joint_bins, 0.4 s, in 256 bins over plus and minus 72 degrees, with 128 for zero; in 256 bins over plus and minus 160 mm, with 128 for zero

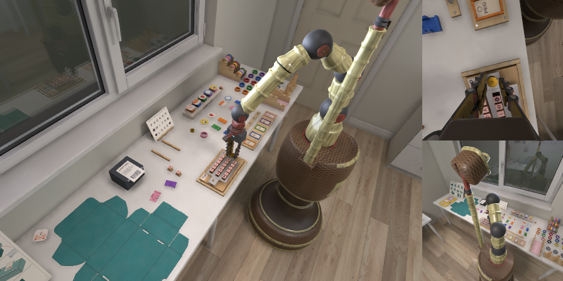R joints -60 7 41 100 0 33 143, 272 412 52, -1 -1 -100, -99 -12 1, 29. Torso joints 123. Base. Camera -306 1141 1085, 50 -48 -72, -64 -77 7

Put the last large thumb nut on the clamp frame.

129 125 125 128 128 134 121 56 128 128 128 128
